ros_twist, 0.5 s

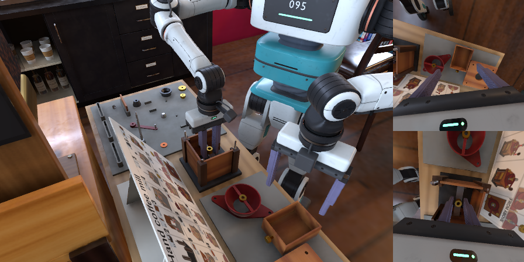R 469 -69 860, 0 0 -100, 91 -41 0, 30. L 533 220 956, 0 0 -100, 0 100 0, 113. Base. Camera 933 272 1455, -57 -48 -66, -62 78 -3

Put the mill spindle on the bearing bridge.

right_twist: {linear: {x: 0.001, y: -0.006, z: 0.080}, angular: {x: 0.00, y: 0.00, z: 0.00}}
right_gripper: {position: 0.030}
left_twist: {linear: {x: 0.000, y: 0.000, z: 0.000}, angular: {x: 0.00, y: 0.00, z: 0.00}}
left_gripper: {position: 0.113}
cmd_vel: {linear: {x: 0.000, y: 0.000}, angular: {z: 0.000}}
